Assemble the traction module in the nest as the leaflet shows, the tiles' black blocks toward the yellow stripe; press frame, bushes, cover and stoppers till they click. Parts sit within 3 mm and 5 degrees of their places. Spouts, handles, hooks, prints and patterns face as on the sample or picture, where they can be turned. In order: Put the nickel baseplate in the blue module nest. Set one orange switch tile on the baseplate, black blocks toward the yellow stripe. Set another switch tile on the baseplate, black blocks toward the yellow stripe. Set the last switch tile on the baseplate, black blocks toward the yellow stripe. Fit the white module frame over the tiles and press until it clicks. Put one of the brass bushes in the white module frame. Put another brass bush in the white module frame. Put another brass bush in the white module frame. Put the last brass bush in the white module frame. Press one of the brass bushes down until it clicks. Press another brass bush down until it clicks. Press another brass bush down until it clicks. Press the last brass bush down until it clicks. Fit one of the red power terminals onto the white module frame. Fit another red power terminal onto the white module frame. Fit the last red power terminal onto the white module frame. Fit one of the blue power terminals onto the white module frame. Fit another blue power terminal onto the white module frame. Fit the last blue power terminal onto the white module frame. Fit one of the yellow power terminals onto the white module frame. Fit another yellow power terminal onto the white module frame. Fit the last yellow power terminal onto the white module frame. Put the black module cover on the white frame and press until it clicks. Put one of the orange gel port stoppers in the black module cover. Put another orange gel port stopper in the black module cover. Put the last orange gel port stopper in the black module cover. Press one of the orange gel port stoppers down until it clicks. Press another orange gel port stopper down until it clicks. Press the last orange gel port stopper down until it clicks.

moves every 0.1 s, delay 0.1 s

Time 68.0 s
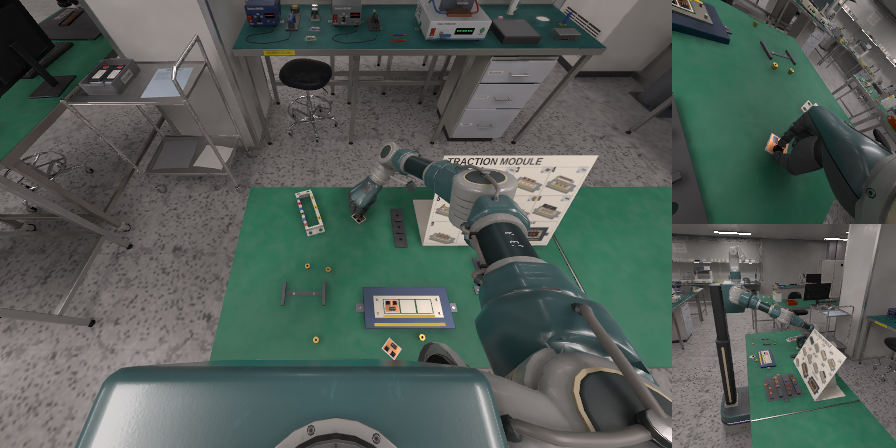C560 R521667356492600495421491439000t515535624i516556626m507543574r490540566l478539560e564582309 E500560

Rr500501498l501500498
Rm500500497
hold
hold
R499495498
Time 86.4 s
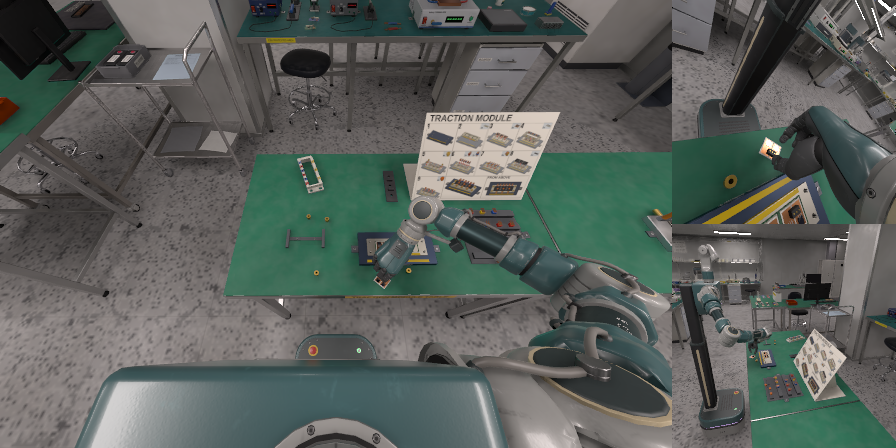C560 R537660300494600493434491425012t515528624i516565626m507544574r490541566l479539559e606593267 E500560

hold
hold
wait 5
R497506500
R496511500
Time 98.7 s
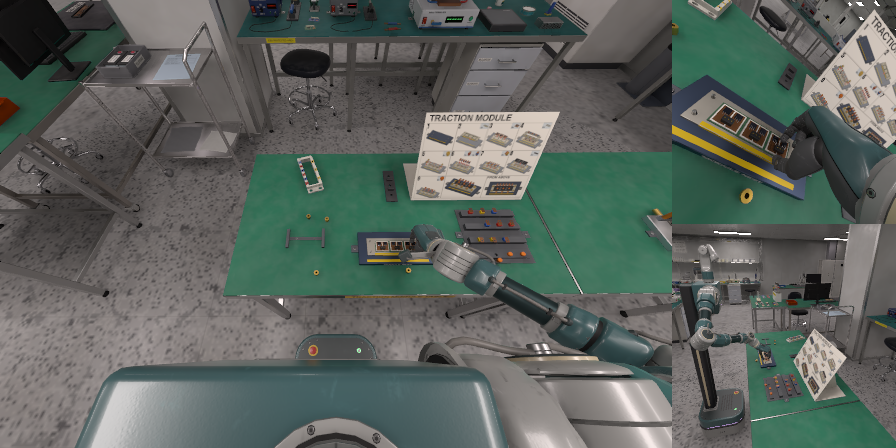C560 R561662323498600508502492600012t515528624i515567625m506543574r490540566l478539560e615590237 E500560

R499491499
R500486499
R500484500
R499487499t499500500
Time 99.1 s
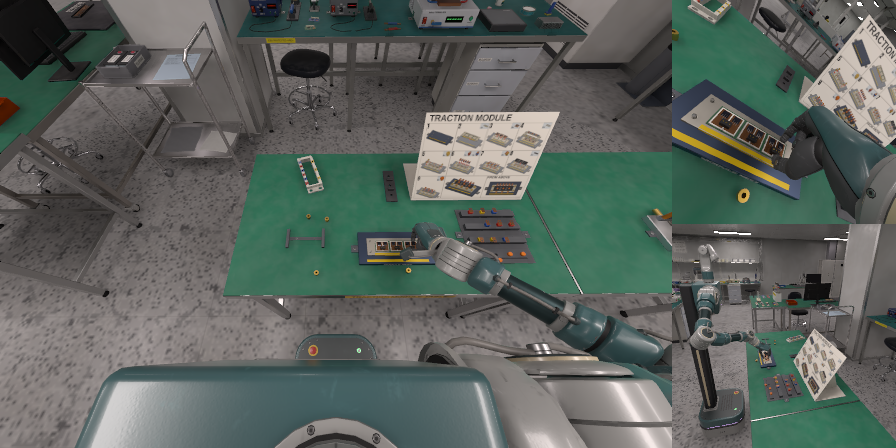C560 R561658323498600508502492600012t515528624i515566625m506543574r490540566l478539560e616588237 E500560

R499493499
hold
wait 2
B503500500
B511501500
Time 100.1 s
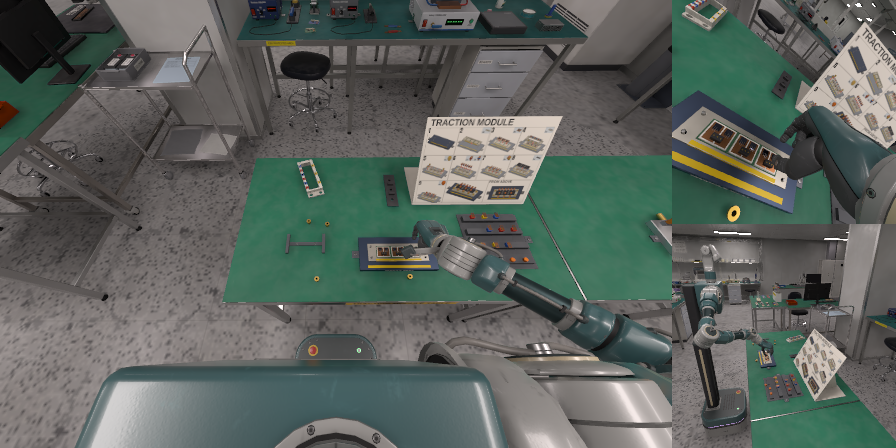C560 R561656324498600508501492600012t515528624i515566625m506543574r490540566l478539560e616586239 E500560

B556507501
B555506500
B552506500
B545505500
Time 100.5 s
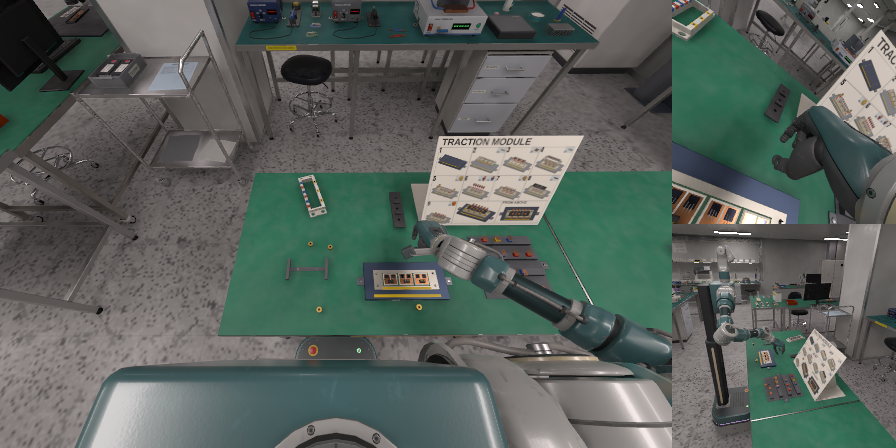C560 R561656323498600508502492600012t515528624i515566625m506543574r490540566l478539560e616586239 E500560

B537504501
B525503501
B513502500
hold
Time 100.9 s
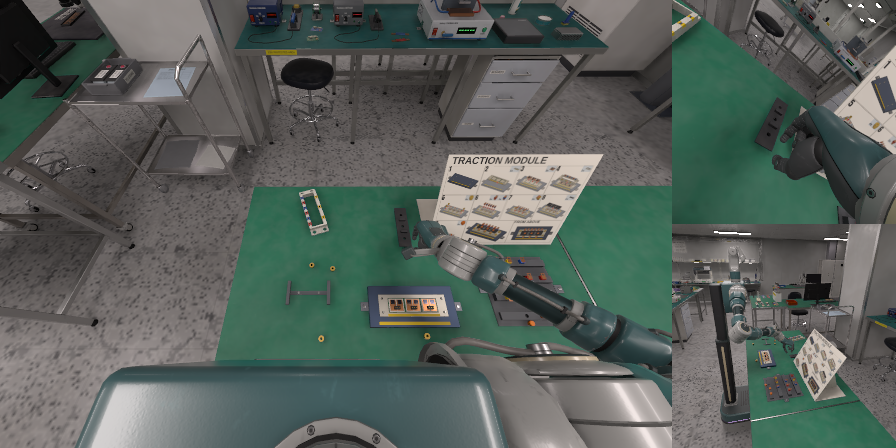C560 R561656322498600508502492600012t515528624i515566625m506543574r490540566l478539560e617586236 E500560

hold
hold
hold
hold
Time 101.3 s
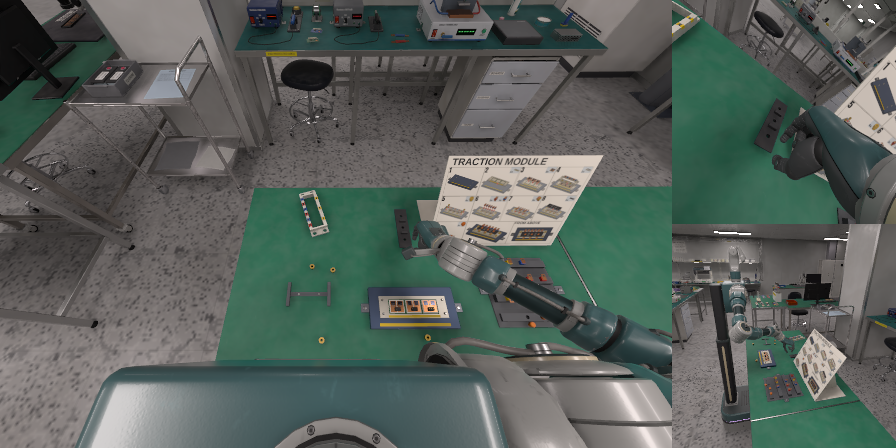C560 R561656323498600508501492600012t515528624i515566625m506543574r490540566l478539560e617586237 E500560

hold
hold
hold
hold
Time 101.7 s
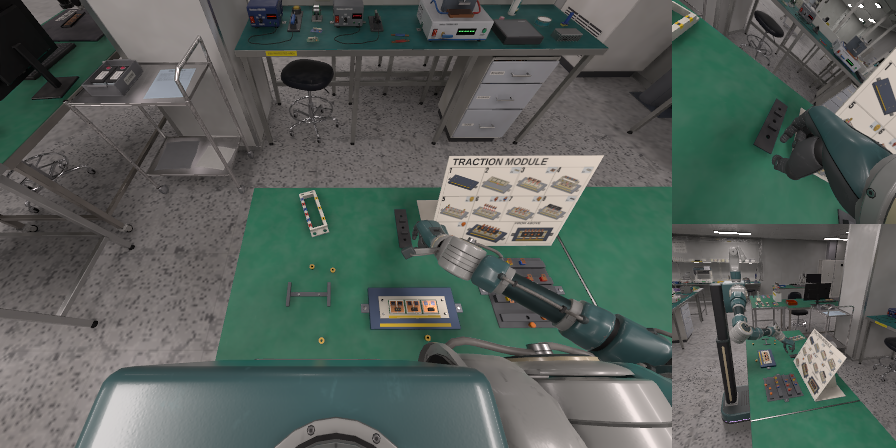C560 R561656323498600508502492600012t515528624i515566625m506543574r490540566l478539560e617586237 E500560

Rt500495501i500506502m500500505
Rt500482503i502520503m499506525
Rt500469501i505530500m498531544
Rt501467498i505528498m499553542
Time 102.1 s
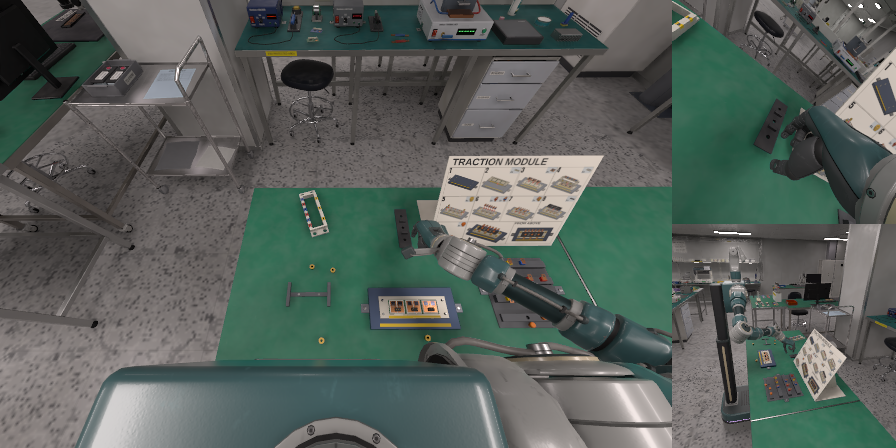C560 R561656323498600508502492600044t515510627i517587628m505551603r490540566l478539560e617586237 E500560

Rt501478496i507519496m501549522
Rt500489497m502533505
Rm501515500
hold
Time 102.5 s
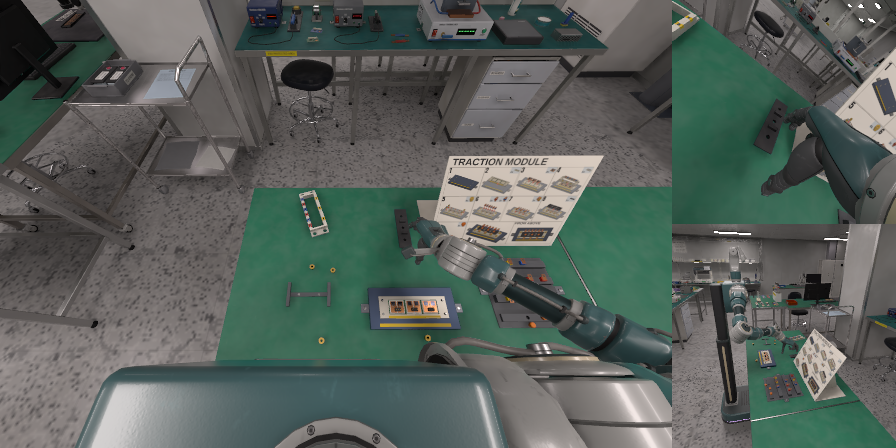C560 R561656323498600508502492600096t515489623i524605624m506603626r490540566l478539560e617586237 E500560

hold
R495499501500497500500t500509502i500491502m500496500
R489499504500493500500t500510502i500490502m500490500
R482499508500488500500t500508501m500489500
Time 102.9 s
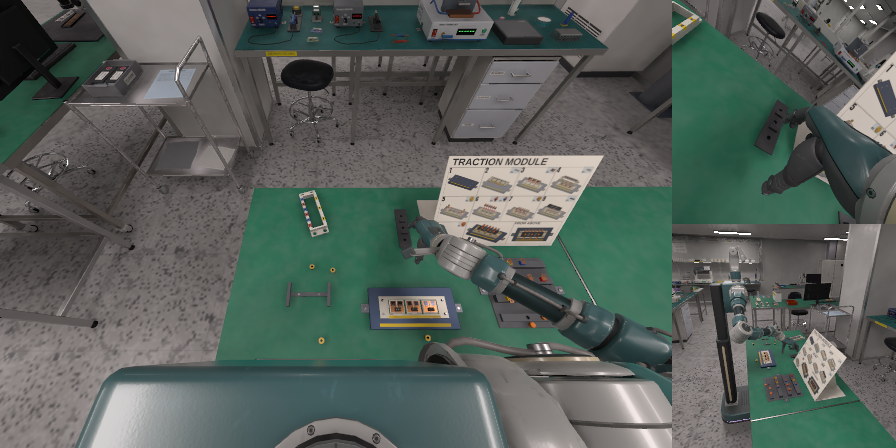C560 R560656323498600508499492600094t515493624i524600625m506603626r490540566l478539560e616586237 E500560

R476499510499485499500t500505500i500496500m500496500
R472499512499482499500t500501500i500499500
R471498512500481500500t500510501i499496500m500495499r500500499l501500499
R471498512500481500500t500501500i500499500m500498500r500500501l501500500
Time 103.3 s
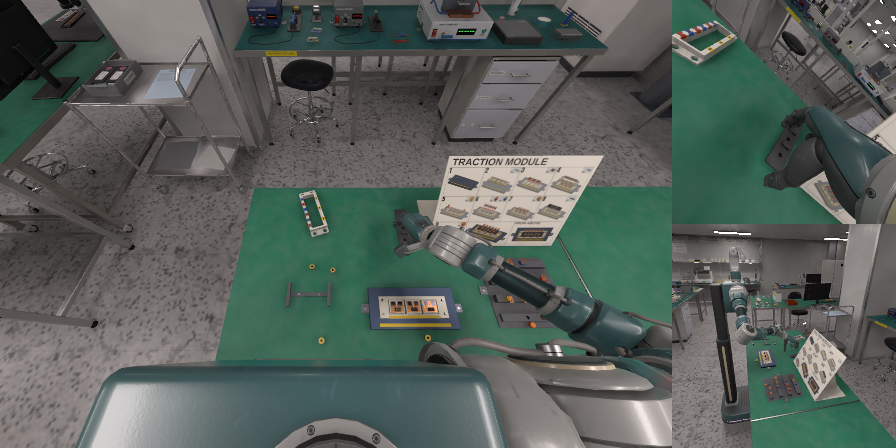C560 R550656328497600506477493597082t515499625i524595626m506596626r490540566l478539560e614590243 E500560

R470498512499481500500t500507500i500497500m500497500r501500500
R470498513499480499500t500497499i500501499m500501500r500500501
R470498513500480499500i500501500
R471499512500481500500
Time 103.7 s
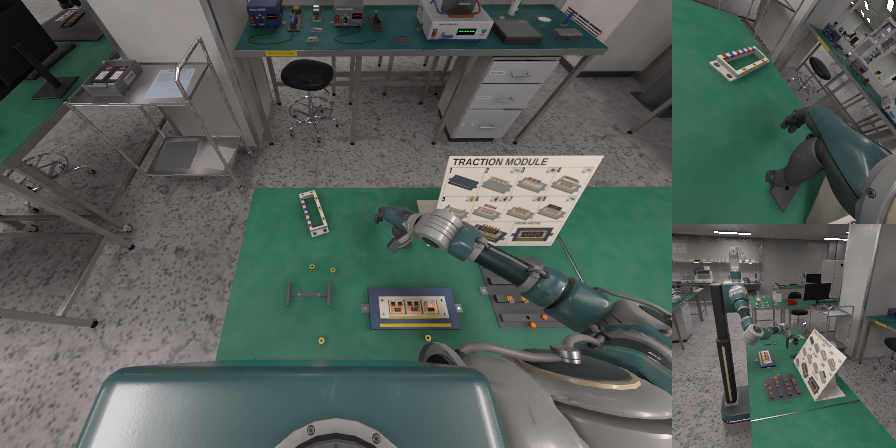C560 R538655333497600504451495587075t515503625i524593625m506593625r490540566l479539559e611593253 E500560

R470499512500481500500t500498500
R470498512500480499500
R470498512500480499500
R471498512500481499500
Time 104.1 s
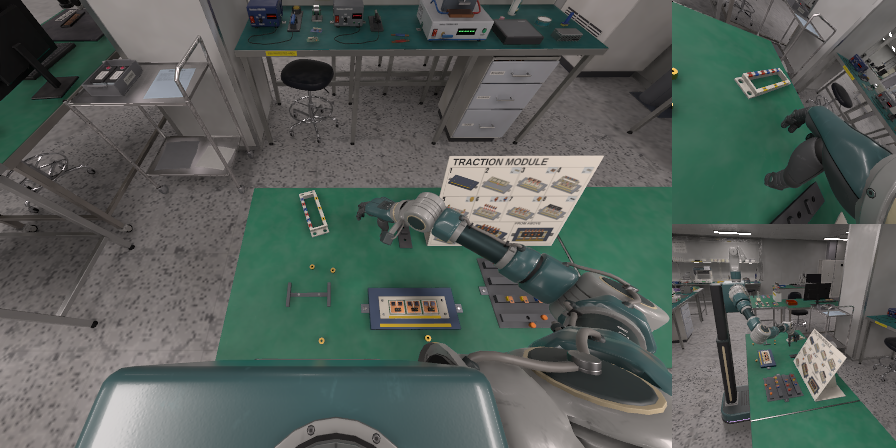C560 R525655339496600503427495568079t515500624i524594626m506594625r490540566l479539560e604595267 E500560

R471499512500481499500
R471498512500481499500
R470498512500481499500
R470498512500480499500
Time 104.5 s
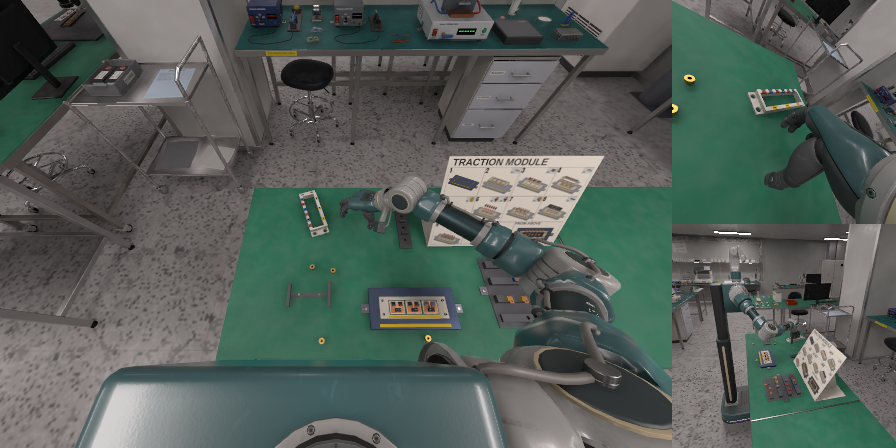C560 R515654343497600501413497549079t515500624i524594626m506594625r490540566l479539560e598597276 E500560

R470499512500480499500
R471499512500481499500
R471499512500481499500
R471498512500481499500
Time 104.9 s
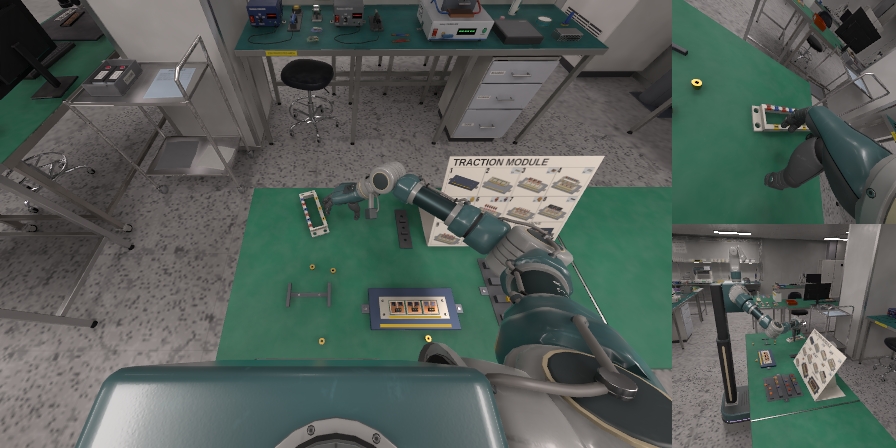C560 R502654349498600500402498520079t515500624i524594626m506594625r490540566l479539560e583598290 E500560

R471498512500481499500
R472499512501482499500
R473501511501482499500
R475502510501483499500
